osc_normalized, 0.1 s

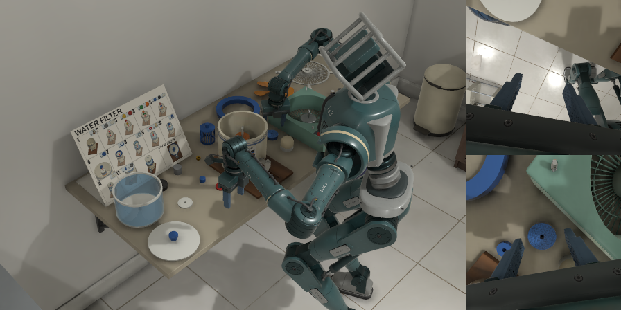R 385 -203 783, 8 -14 -99, -86 -51 0, 64. L 340 397 926, 1 0 -100, -26 -97 0, 64. Base. Camera -133 1730 2297, 26 -72 -64, -94 -34 0

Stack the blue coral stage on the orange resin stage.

[0.005, 0.022, -0.056, 0.000, 0.000, 0.000, -0.16, 0.000, 0.000, 0.000, 0.000, 0.000, 0.000, -0.17, 0.000, 0.000, 0.000]
